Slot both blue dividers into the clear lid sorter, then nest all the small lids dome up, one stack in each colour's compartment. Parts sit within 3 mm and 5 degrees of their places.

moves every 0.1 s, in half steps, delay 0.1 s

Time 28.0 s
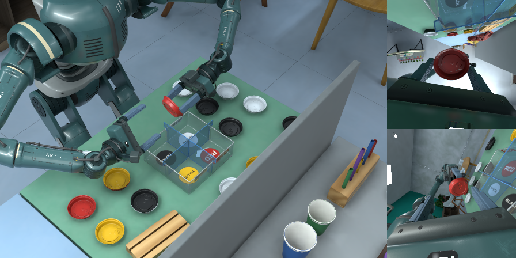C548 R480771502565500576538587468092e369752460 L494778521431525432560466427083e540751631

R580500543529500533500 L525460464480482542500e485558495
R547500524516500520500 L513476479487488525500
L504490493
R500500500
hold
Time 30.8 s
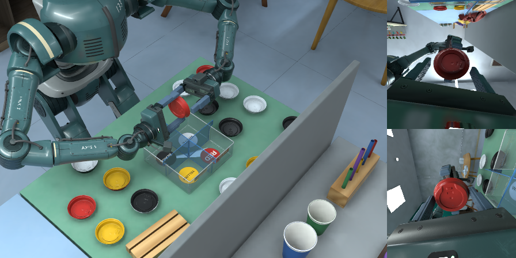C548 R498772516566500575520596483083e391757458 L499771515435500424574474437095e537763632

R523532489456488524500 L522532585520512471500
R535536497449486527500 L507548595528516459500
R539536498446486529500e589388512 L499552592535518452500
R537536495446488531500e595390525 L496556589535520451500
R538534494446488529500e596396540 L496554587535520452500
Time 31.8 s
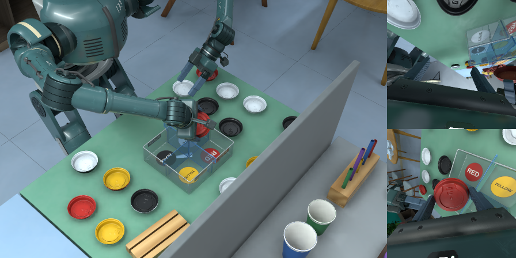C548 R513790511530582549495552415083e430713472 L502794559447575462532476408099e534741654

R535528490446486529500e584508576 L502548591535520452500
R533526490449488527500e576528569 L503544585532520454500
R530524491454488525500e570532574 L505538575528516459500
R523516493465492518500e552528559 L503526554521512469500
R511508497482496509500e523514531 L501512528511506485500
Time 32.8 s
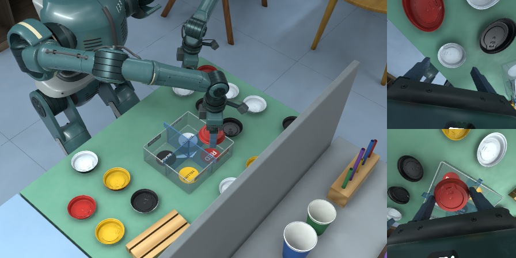C548 R523798508500600500501500400083e454717496 L503807585486599499508500400099e533739656

R502546501e505536491 L500516500
R500564500e504550487 L500520500
R500576500e508560490 L496532499
R501578498 L494544498
R501570498 L494546500
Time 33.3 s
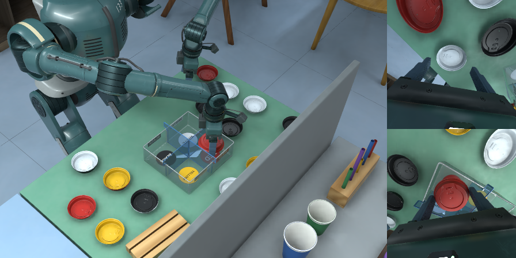C548 R524810508500600500501500400083e456727494 L503812585486599499508500400096e534740655

R500556500e506542502 L496538501
R500534500e503530499 L498522499
R498518499e497518495 L498510499
R500506500e499508497
R499504502e497506497
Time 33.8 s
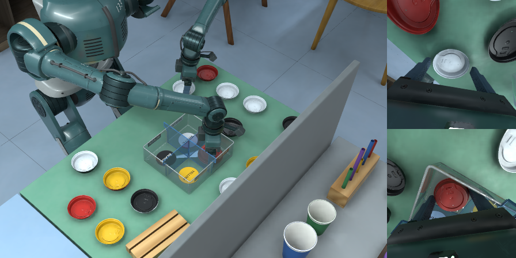C548 R524822508500600500501500400083e457736494 L502820585486599499508500400096e535743652

hold
R501500498500500500503 L500500500500500500485
L500500500
R500500500
hold
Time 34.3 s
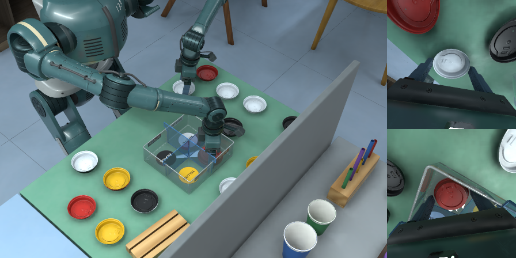C548 R524823508500600500501500400086e457737494 L502820585486599499508500400083e535743652

hold
hold
R500470500 L500476500
R500438500 L502452494497500501500
R500408500 L498434474486500510500
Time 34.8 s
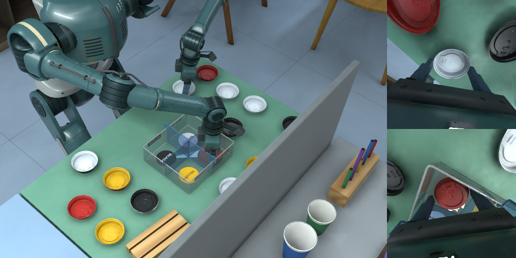C548 R524821508500600500501500400086e456736494 L502819585486599499508500400083e535743653

R497398501500500500506 L495430450477500520500
R493392502506500494500 L493440430470500528500
R487398502517500487500 L493454420464500532500
R477418501530498474500 L492460417462500534500
R467440504539498464500 L493460418462500534500e505504491
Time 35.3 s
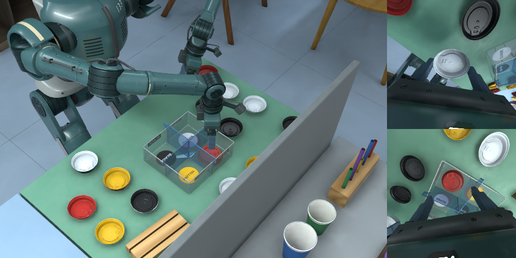C548 R522795508505600505501505400092e449721487 L501803572469592478510480402083e533740656

R463458505543498459500 L493460418462500534500e508506484
R463470505545498460500 L494458416460500533500e509514480
R463476505545496460500 L495458418460500533500e509524478
R461478504545496460500 L495456420462500534500e511530474
R461478504545498460500 L497456421462498534500e510534470
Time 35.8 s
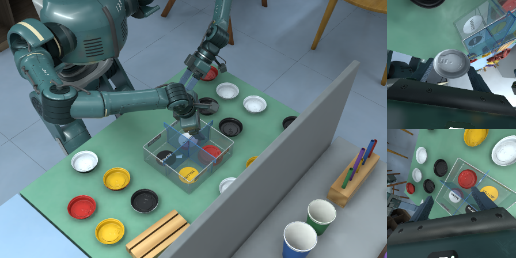C548 R513784510537583541511540409092e423724465 L499792550444566450520452415083e535743651

R459478503545498460500 L497454421461498536500
R459478503545498460500 L496454423462500534500
R458480501545496460500 L497454425460500533500
R456480500545496460500 L497454425460500533500
R456478498545498460500 L499456428462500534500
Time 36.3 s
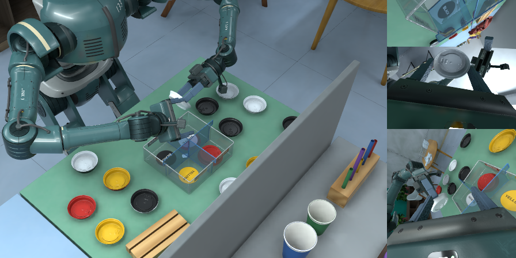C548 R502777511559543568532565431092e397747457 L498780529430526433538434435083e537756640

R458480499542498461500 L500458435467500531500
R463482498537498466500 L500466448473498525500
R477488499522498478500 L499480470483498513500
R492496499509498492500
L502498501
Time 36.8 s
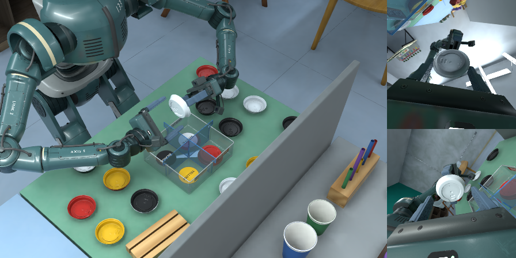C548 R493772510565501576553570453092e382767461 L498771515428491431554429454082e534771628

L502500501
hold
hold
R511498512503502497500
R523498527506504494500e520514504
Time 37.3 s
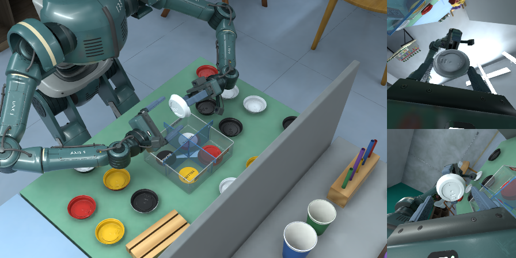C548 R493772510565500576554571454092e383768462 L498771515428490431554429454082e534771628

R529500535508504494500e525522506
R527500532508504494500e525524508 Le503496499
R518498521506504496500e516520508
R510498508
hold
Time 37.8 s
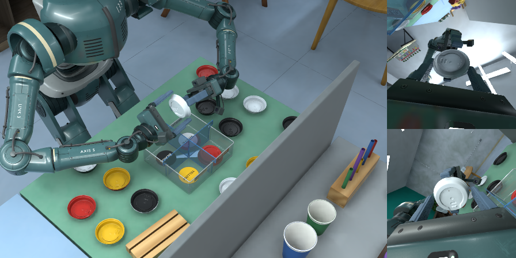C548 R499772517567492574556571456092e388773463 L499771515429490431554429454082e535771628

R500500500
R500500500500500500489
hold
hold
hold
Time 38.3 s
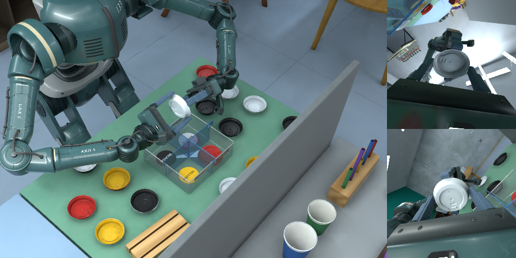C548 R499772517567492574556571456083e388773463 L498771515429490431554429454082e535771628

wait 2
L500500500499500502512
hold
L500500500500500500500
hold
R495506496494500504500 L509500511501500498500
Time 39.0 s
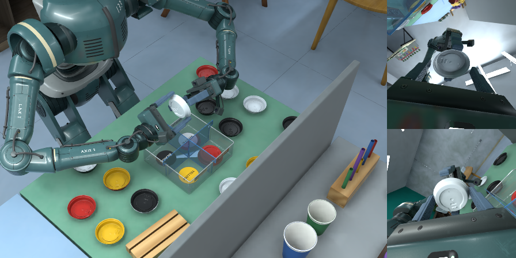C548 R499772517567492574556571456083e388773463 L498771515429490431554429454094e534771628

R489516490485500514500 L527502532503500497500
R492524493472500527500 L539512549513500487504
R503532505463500536500 L539528559528500473500
R515536513457500541500 L533542559537498464500
R516536516455502542500 L527548553542498461500e511420542
